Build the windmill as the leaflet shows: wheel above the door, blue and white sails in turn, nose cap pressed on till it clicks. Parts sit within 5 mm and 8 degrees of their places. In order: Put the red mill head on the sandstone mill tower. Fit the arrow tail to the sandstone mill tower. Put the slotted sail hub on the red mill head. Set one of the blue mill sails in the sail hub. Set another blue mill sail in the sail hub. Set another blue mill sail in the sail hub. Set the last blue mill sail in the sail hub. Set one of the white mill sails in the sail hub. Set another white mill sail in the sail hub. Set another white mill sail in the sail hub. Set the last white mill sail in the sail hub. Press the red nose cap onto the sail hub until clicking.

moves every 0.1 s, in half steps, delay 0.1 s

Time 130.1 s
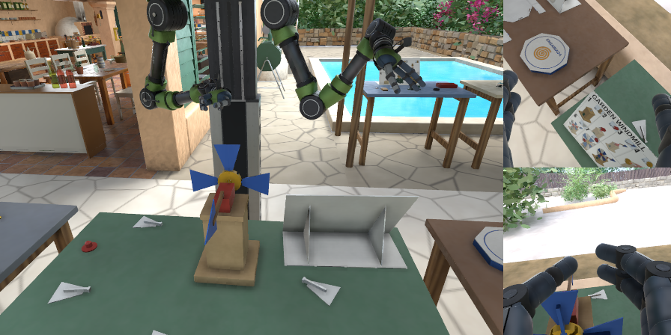C526 R464569511483499401401501517018t500482646i512517646m488517646e385586615 L621554496544568441424494436126t500575645i512426647m488426647e562585565

B501516469
B501522458
B501528449
B502533440
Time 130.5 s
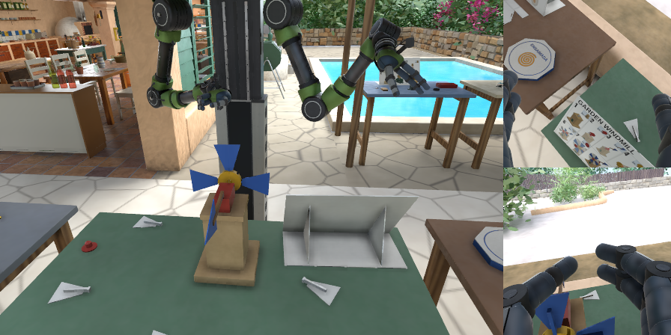C526 R462569511475499403403501525018t500482646i512517646m488517646e392586621 L617554484539568438419494442126t500575645i512426647m488426647e564585557

B503536432
B503539426
B503542422
B504543419
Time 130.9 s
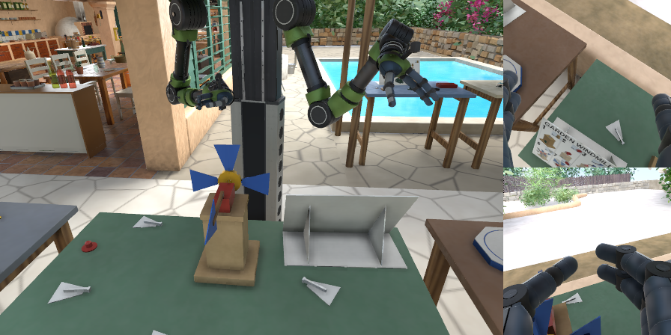C526 R458569512455499411411501545018t500482646i512517646m488517646e410586633 L604554452525568431408494461126t500575645i512426647m488426647e568585537

B504543418
B504542420
B503541423
B503538428
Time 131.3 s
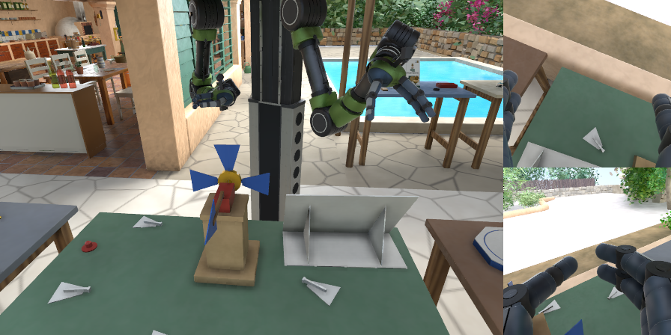C526 R454569514435499424424501565018t500482646i512517646m488517646e436586643 L581554422508568427402493484126t500575645i512426647m488426647e566585513

B502535435
B502531443
B501526452
B501520462
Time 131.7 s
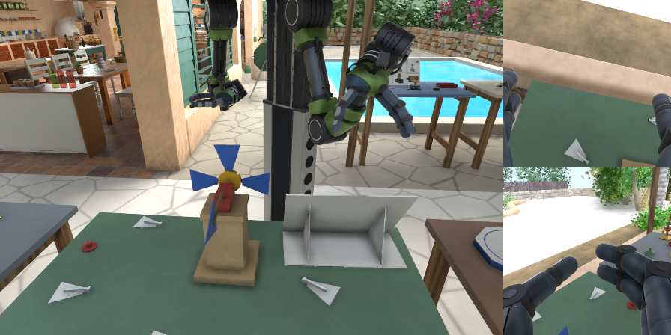C526 R451569516422499437437501578018t500482646i512517646m488517646e458585647 L559554402494568427400494502126t500575645i512426647m488426647e560585494

B501513474
B501507486
hold
hold
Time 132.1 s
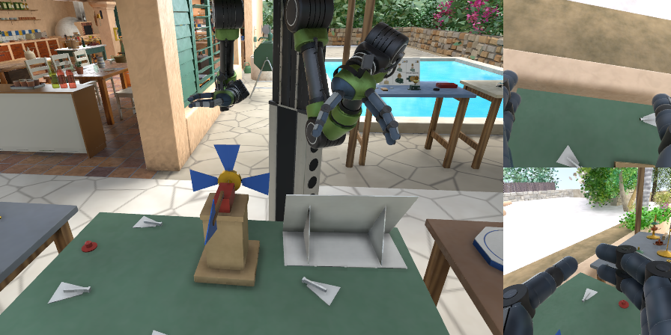C526 R450569517418499443442501582018t500482646i512517646m488517646e467585648 L550554396489568427401494509126t500575645i512426647m488426647e557585486

hold
hold
hold
hold
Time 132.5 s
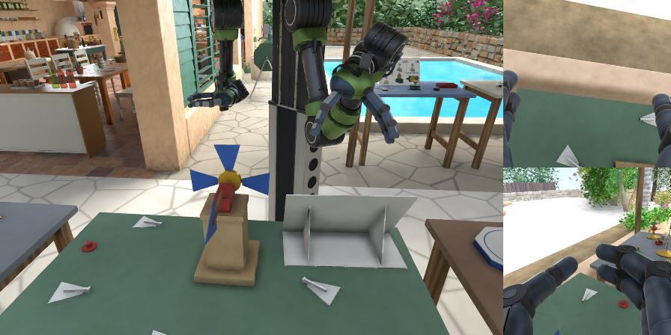C526 R450569518418499442442501582018t500482646i512517646m488517646e467586647 L550554397489568427401494509126t500575645i512426647m488426647e557585486

hold
hold
hold
L496516501499508496500t500496500i500504500m500504500
L490536497499516491500t500488500i500512500m500512500
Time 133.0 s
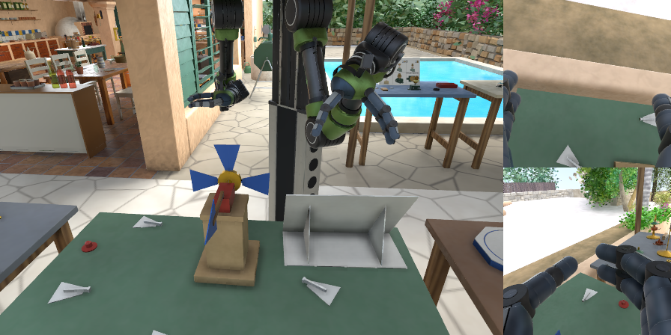C526 R450569517418499442442501582018t500482646i512517646m488517646e467586647 L550554397489568427401494508126t500575645i512426647m488426647e557585486

L484566493498528487500t500488500i500512500m500512500
L477586493499538485500t500489500i500511500m500511500
L475604494495544482500t500489500i500511500m500511500
L476614496494546479500t500489500i500511500m500511500
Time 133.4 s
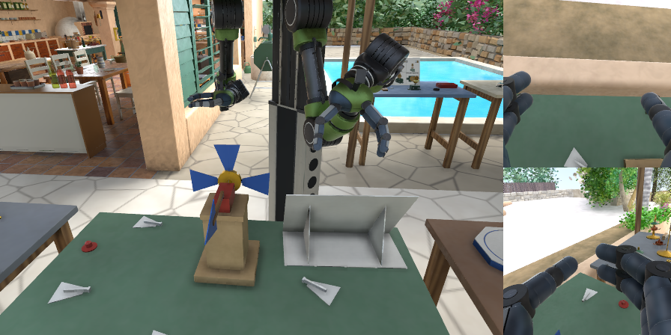C526 R450569518418499442442501582018t500482646i512517646m488517646e467586647 L548563395484568428402500521106t500562646i512439647m488439647e555586489

L481626500491544476500t500489500i500511500m500511500
L486632504489542475500t500489500i500511500m500511500
L494638513488540473500t500489500i500511500m500511500
L498640518488540471500t500489500i500511500m500511500
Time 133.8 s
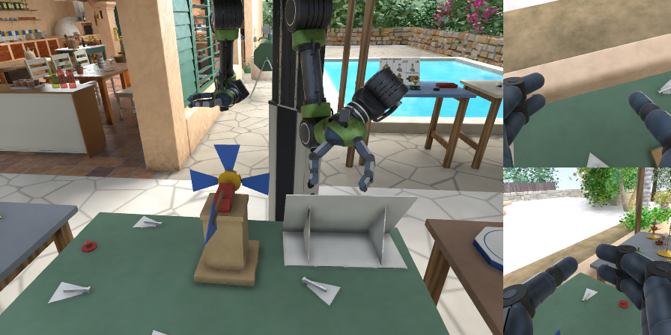C526 R450569517418499442442501582018t500482646i512517646m488517646e467586647 L544582394475568431411513544079t500549646i512452647m488452647e553589495

L502640526491540470500t500489500i500512500m500512500
L501640534493540468500t500488500i500512500m500512500
L500638540497538470500t500488500i500512500m500512500
L500636546502538469500t500487500i500513500m500513500
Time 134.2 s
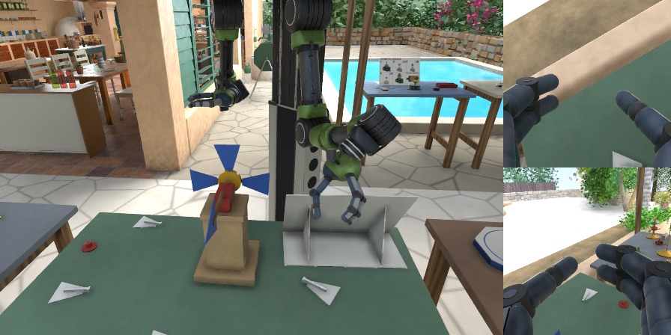C526 R450569518418499442442501582018t500482646i512517646m488517646e467586647 L544606397471568433427529561052t500535646i512466647m488466647e551591502

L500634551506538468500t500487500i500513500m500513500
L502632553511538468500t500496499i500503499m500503499
L503628554514536469500t500488496i500509497m500509497
L507622555519534468500t500496499i500503499m500503499
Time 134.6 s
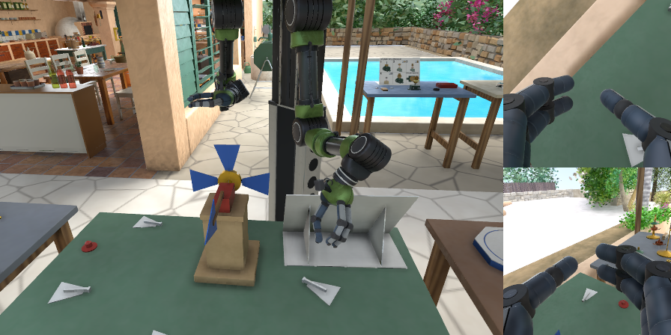C526 R450569518418499442442501582018t500482646i512517646m488517646e467586647 L544628405470575441447539576025t500521646i512479647m488479647e549592507

L509614556519534466500t500490497i500508498m500508498
L510606554521534467500t500488495i500510497m500510497
L510594554521536469500t500501501i500499501m500499501
L509584551518536470500t500500501i500501501m500501501
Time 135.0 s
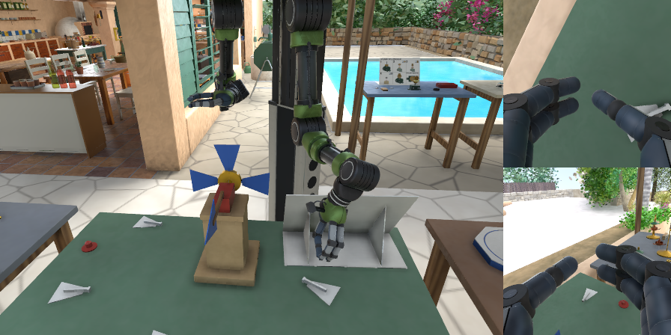C526 R450569518418499442442501582018t500482646i512517646m488517646e467586647 L545648414474585455470538588007t500511642i512487644m488487644e548592508

L507574549518538470500t500509504i500495503m500495503
L506566546516540471500
L505556542515542473500i500497501m500497501
L504550539514542475500
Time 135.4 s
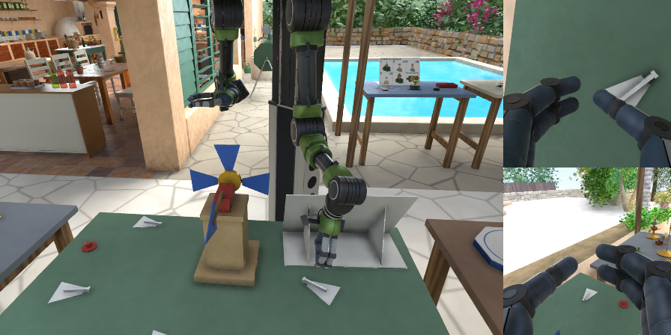C526 R450569518418499442442501582018t500482646i512517646m488517646e467586647 L546661422480593469496531595014t500516645i512485646m488485646e547592507

L503542535514544477500
L502538532513544479500
L501534530513546481500
L501534530513546481500
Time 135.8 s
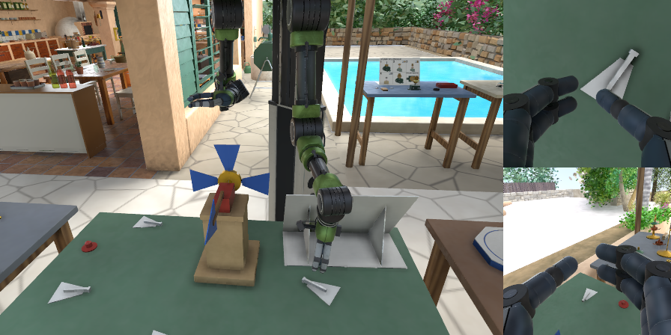C526 R450569518418499442442501582018t500482646i512517646m488517646e467586647 L547669428486597480523522595017t500518645i512483647m488483647e545592506

L503536528514546482500
L504538527514544482500
L505546525514538483500
L502548520510530489500
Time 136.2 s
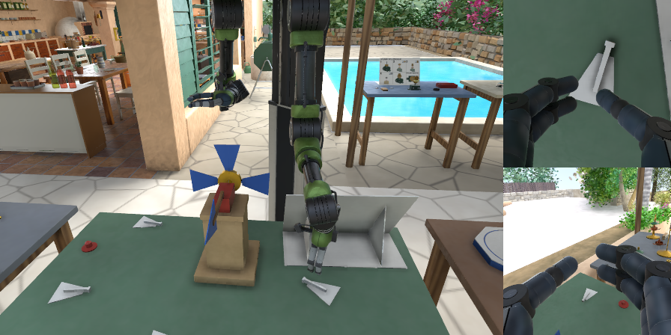C526 R450569518418499442442501582018t500482646i512517646m488517646e467586647 L547675433493599491548512587018t500518645i512483647m488483647e544592504

L502536513507518492500
L502520507
hold
hold
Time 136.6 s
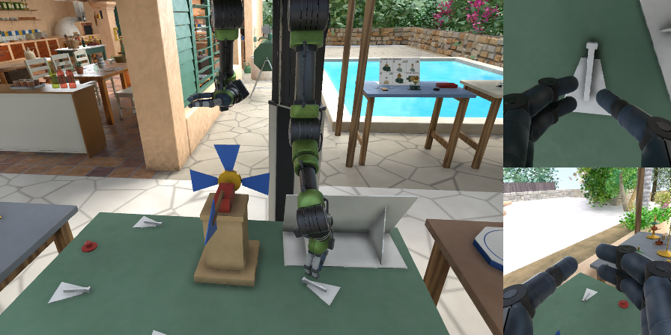C526 R450569517418499442442501582018t500482646i512517646m488517646e467586647 L548682435497600497560504580018t500518645i512483647m488483647e543591502

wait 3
L500498500
L501500498
hold
hold
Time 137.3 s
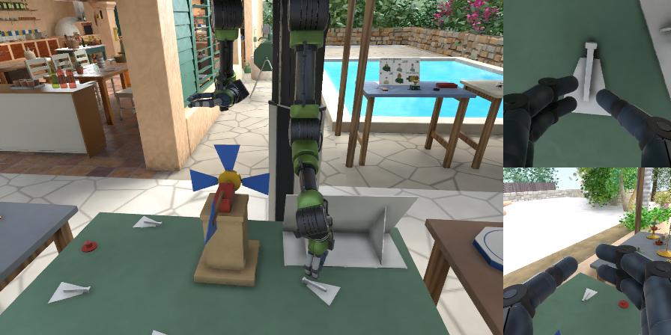C526 R450569518418499442442501582018t500482646i512517646m488517646e467586647 L548682435498600497560504580018t500518645i512483647m488483647e543591501

hold
L501524503
L499548502499498502500
L499562502
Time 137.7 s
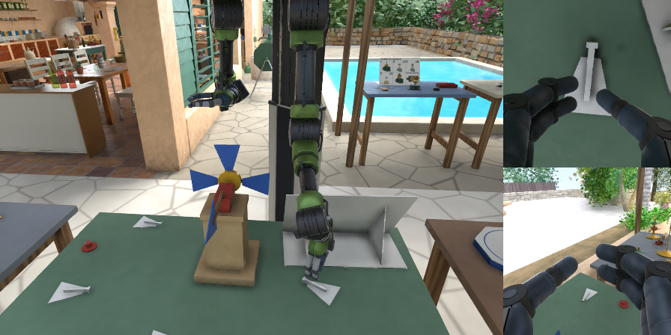C526 R450569518418499442442501582018t500482646i512517646m488517646e467586647 L548683435498600497560504580018t500518645i512483647m488483647e543591501

L499558502
L500544500
L499530502
L499516502498500499500
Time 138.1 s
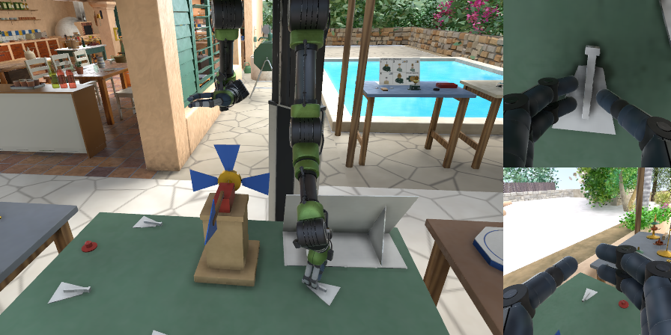C526 R450569517418499442442501582018t500482646i512517646m488517646e467586647 L548693435497600497559504581018t500518645i512483647m488483647e543589494

hold
hold
hold
hold
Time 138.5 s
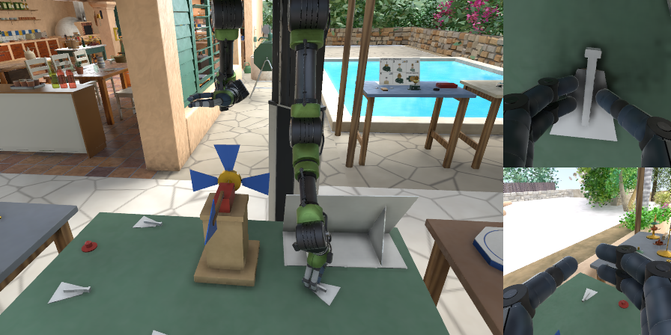C526 R450569518418499442442501582018t500482646i512517646m488517646e467586647 L548695435497600496559505581017t500517645i512483647m488483647e543588493

R492508510503502497500 Lt500497501i500504500m500504500
R481520521505506491500 Lt500496501i500505500m500505500
R467536536510510482500 Lt500496500i500505500m500505500
R458546545514512477500 Lt500495500i500505500m500505500
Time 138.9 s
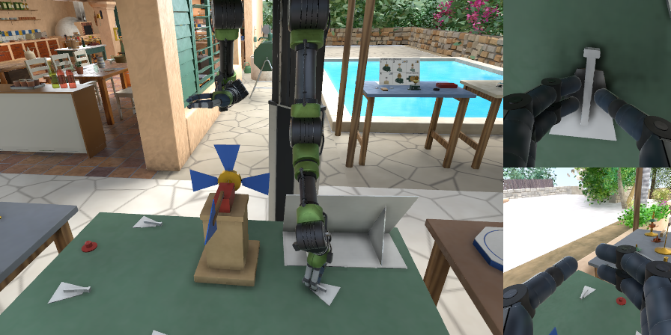C526 R448571519417502444444501583018t500482646i512517646m488517646e467585648 L548694435498600496559504581012t500515646i512486647m488486647e543588493

R453552554515514473500 L500492500t500494500i500505500m500505500
R452556556515516473500 L499476497500502500500i500506500m500506500
R452556558517518474500 L493444489498508499500t500499499i500502499m500502499
R452556558517518474500 L482414477494518498500t500491495i500507496m500507496
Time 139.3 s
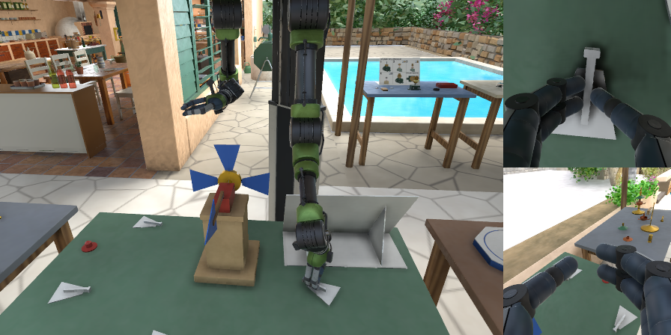C526 R440580527415518451450501587018t500482646i512517646m488517646e470582654 L548693434497600496559504580005t500512647i512490648m488490648e543589494

R451556560517516474500 L469398467489530494500t500483491i500512494m500512494
R451556560515516473500 L457396459485538493500t500479488i500516492m500516492
R451556560515516473500 L445400455484544491500t500480490
R452556558515518473500 L440404457484546491500
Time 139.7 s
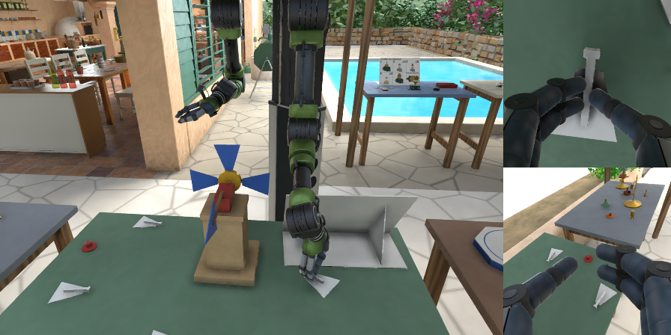C526 R432589537415535462459499591018t500482646i512517646m488517646e478580659 L543677429499600491572507569002t500510644i512491646m488491646e542591501

R452554556518518472500 L435406460485548489500t500482491
R454554557515516473500 L433408466485546489500
R454554557515516473500 L430406471485546489500
R454556557515516473500 L428406476482546490500
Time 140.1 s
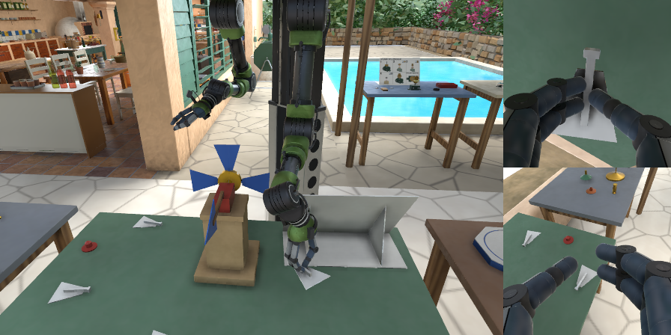C526 R424599546418551474467496594018t500482646i512517646m488517646e490578659 L532662422502598482588507548002t500510644i512491646m488491646e539591505

R452554556516516471500 L426404482483546488500
R453552554513516473500 L424402488481546487500
R459546548510512476500 L423400492481544487500
R469536538509508480500 L423398498481544487500
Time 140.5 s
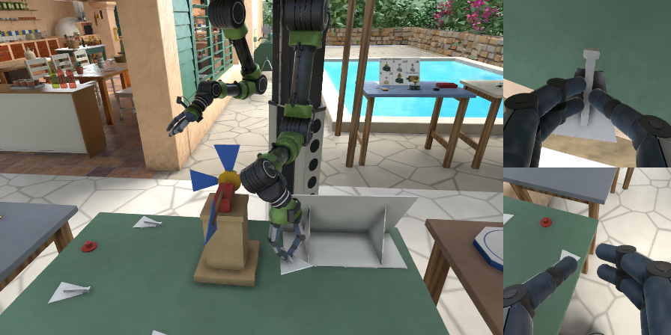C526 R416608555425564485475493597018t500482646i512517646m488517646e503580651 L520647418503596472597504523002t500510644i512491646m488491646e537592508

R482522524 L421394504481544487500
L420392512482544486500
L422390521480544485500
R501500504 L424388528480542485500
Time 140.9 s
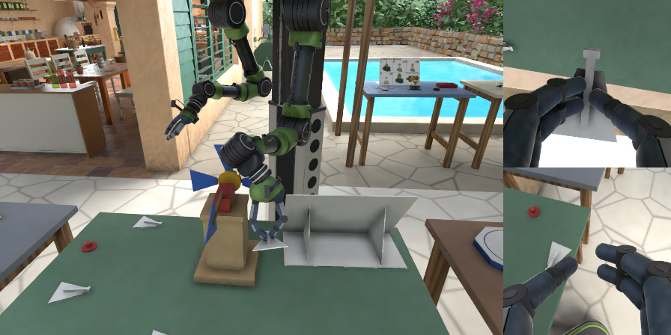C526 R413612558429570489477491597018t500482646i512517646m488517646e508581644 L507630418502592462600497498002t500510644i512491646m488491646e536592510

L429384538478542484500
L431382545478540482500
L438382553479540481500
L444384562479538481500
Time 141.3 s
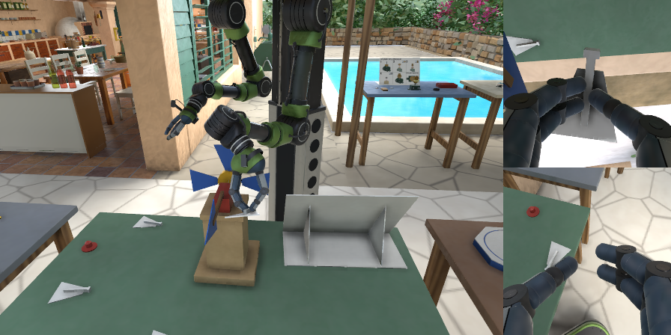C526 R413612559429570489477491597018t500482646i512517646m488517646e508581644 L495611423500587451596486476002t500510644i512491646m488491646e535593513

L454384571480536479500
L464386579478534476500
L476388585479530474500
L487396586481526475500
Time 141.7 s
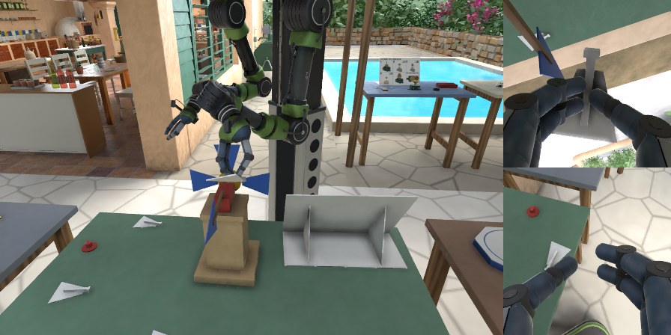C526 R413612559429570489477491597018t500482646i512517646m488517646e508581644 L487592434500581441587471460002t500510644i512491646m488491646e534593517

L493426565485518480500
L498460537
L502486513
hold
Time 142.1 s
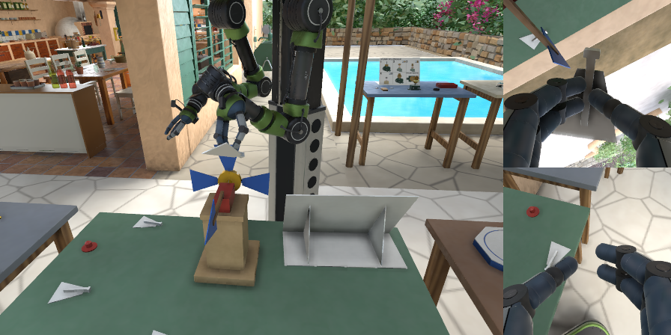C526 R413612559429570489477491597018t500482646i512517646m488517646e508581644 L486580444502576435579459454002t500510644i512491646m488491646e535593519

hold
hold
hold
R502498501500502500500 L508470534496506488500
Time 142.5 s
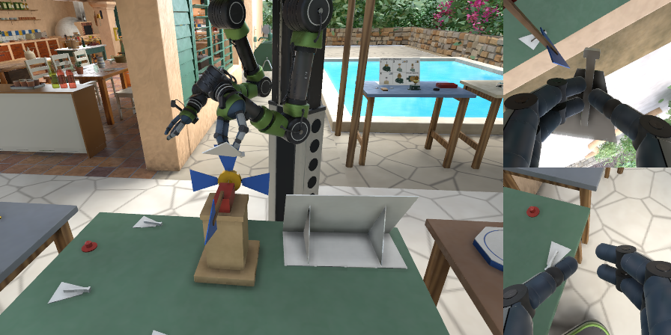C526 R413612559429570489477491597018t500482646i512517646m488517646e508581644 L486580444502576435579458454002t500510644i512491646m488491646e535593519

L518440567489512475500
L531424592487512462500
L541426600485508455500
L547438595486502453500
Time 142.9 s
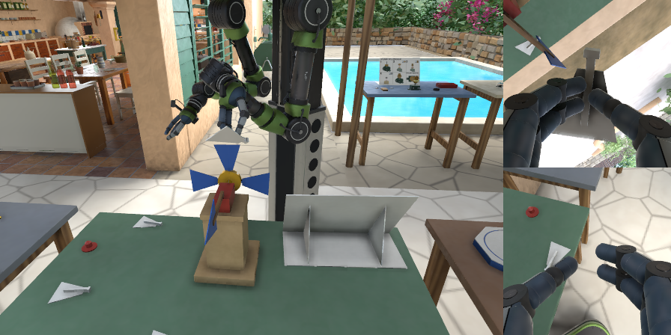C526 R413612559429570490478491597018t500482646i512517646m488517646e507581644 L488572454509572431570446453002t500510644i512491646m488491646e537593521

L550452590488498452500
R502500501 L549464590491498451500
L545472593493500451500
L536484596495508452500
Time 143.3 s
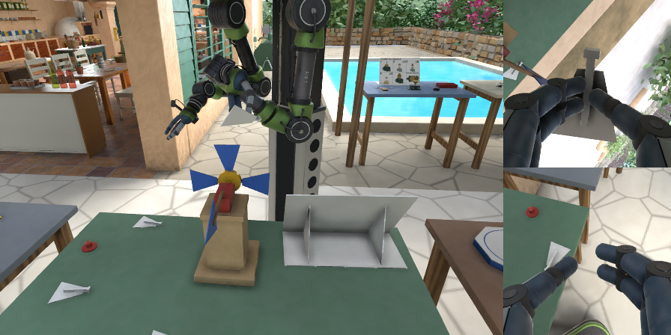C526 R413612559429570490478491597018t500482646i512517646m488517646e507581644 L496564469526562426552427456002t500510644i512491646m488491646e540594523

L526496595498518455500
L512510586502528461500
L503520575504536468500
L492530563509540473500
